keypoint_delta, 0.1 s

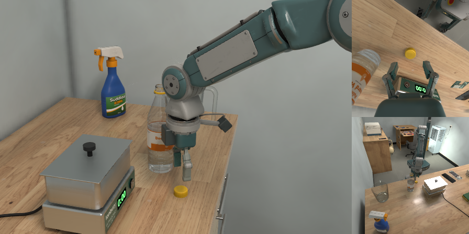R 20 433 737, 0 100 0, 31 0 -95, 52. Camera 1403, 1 39 92, 100 -2 0

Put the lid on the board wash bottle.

R500508500
